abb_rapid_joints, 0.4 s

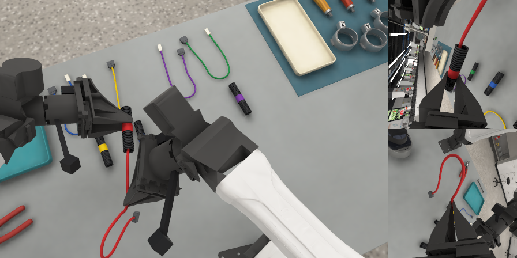R joints 29 -13 106 61 52 55, 227 -52 232, 0 71 -70, 28 68 68, 3. L joints 29 20 95 14 37 69, 386 -64 206, 3 -93 -37, -20 36 -91, 21. Camera 154 -147 760, 32 -8 -94, -22 -98 1
T_ROB_R: MoveAbsJ [29.4,-13.1,106.0,60.9,51.7,54.8], vmax, fine, tool0;
T_ROB_R: g_MoveTo 3.2;
T_ROB_L: MoveAbsJ [29.0,19.7,94.6,13.7,37.4,68.7], vmax, fine, tool0;
T_ROB_L: g_MoveTo 20.6;

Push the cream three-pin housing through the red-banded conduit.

T_ROB_R: MoveAbsJ [28.4,-15.1,107.1,61.0,51.3,55.2], vmax, fine, tool0;
T_ROB_R: g_MoveTo 0.0;
T_ROB_L: MoveAbsJ [27.4,17.2,97.7,13.6,37.5,69.5], vmax, fine, tool0;
T_ROB_L: g_MoveTo 15.9;
